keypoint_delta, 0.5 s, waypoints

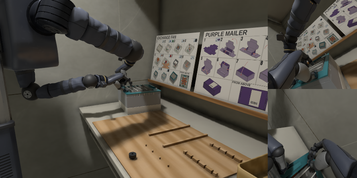R -85 248 1260, 0 100 0, -77 1 64, 20, tips 15 29 125, 24 63 126, 7 65 126, -10 40 66, -21 39 59. L -37 244 1133, 63 69 36, -59 73 -35, 11, tips 15 -29 124, 15 -66 125, 6 -44 74, -10 -40 66, -21 -40 59. Base. Camera 1189, -1 22 98, 100 3 0

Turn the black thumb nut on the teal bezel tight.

R501501499470501504528501497t502515495i498492498m499490497r500500495l501501496 L501508500485517494511487508t498521502i500500500m500500500r500500500l500500500
